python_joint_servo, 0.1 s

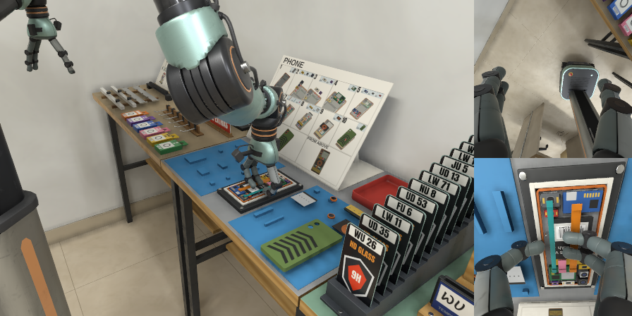R joints -16 26 89 26 -73 -51, 309 -389 800, -1 1 -100, 64 77 0, 22, tips 0 -19 129, 12 20 130, -12 20 130. L joints 14 20 102 21 -115 95, 469 332 1028, 0 0 -100, 0 -100 0, 126, tips 0 75 145, 12 -74 147, -12 -74 147. Torso joints 890. Base. Camera -427 -546 1283, 85 26 -46, 29 -96 0
right.servo_j([-0.287, 0.447, 1.557, 0.455, -1.281, -0.882])
right.gripper.move(0.022)
right.move_thumb(0.000, -0.019, 0.129)
right.move_index(0.012, 0.020, 0.130)
right.move_middle(-0.012, 0.020, 0.130)
left.servo_j([0.239, 0.343, 1.787, 0.371, -2.012, 1.651])
left.gripper.move(0.126)
left.move_thumb(0.000, 0.075, 0.145)
left.move_index(0.012, -0.074, 0.147)
left.move_middle(-0.012, -0.074, 0.147)
torso.move(0.890)
base.move(0.000, 0.000, 0.000)

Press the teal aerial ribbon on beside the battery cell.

right.servo_j([-0.292, 0.458, 1.570, 0.464, -1.289, -0.862])
right.gripper.move(0.023)
right.move_index(0.012, 0.020, 0.131)
right.move_middle(-0.012, 0.021, 0.132)
